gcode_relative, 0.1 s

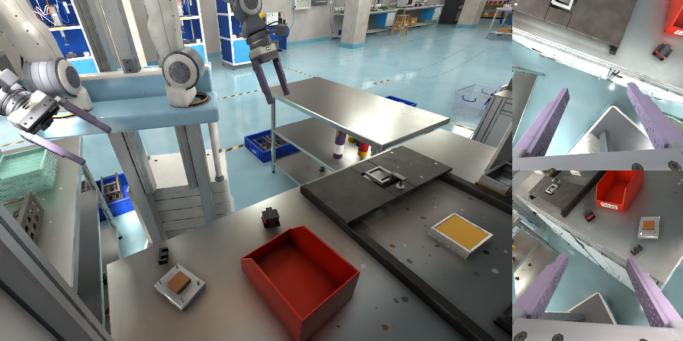R 565 -7 269, 16 77 -61, 78 -48 -40, 80. L 381 452 275, 29 29 -91, 72 -69 1, 80. Camera 1108 290 521, -82 9 -57, 15 99 -5

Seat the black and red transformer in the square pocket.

T1 G91 G1 X0.0 Y0.0 Z-6.5
T2 G91 G1 X-0.1 Y0.0 Z-6.5
